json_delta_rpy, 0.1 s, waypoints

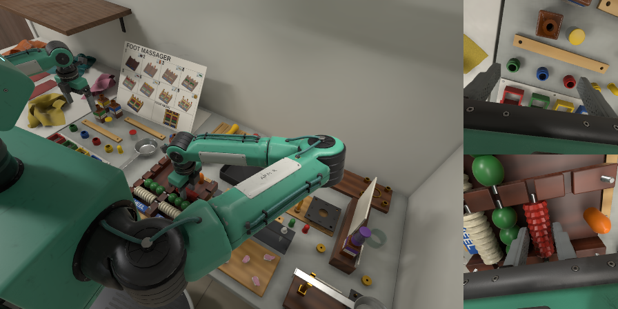R 397 -101 47, -1 -1 -100, 99 -14 -1, 35. L 534 457 127, 0 0 -100, 0 -100 0, 110. Base. Camera -32 -397 780, 65 23 -73, 39 -92 6

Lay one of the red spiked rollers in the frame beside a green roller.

{"right": {"position": {"x": 0.7, "y": -0.1, "z": 31.3}, "rotation": {"roll": 0.2, "pitch": -0.3, "yaw": 0.0}}, "left": {"position": {"x": 0.2, "y": -0.4, "z": 0.0}}, "base": {"forward": -0.1, "left": -0.4, "turn_left": 0.0}}
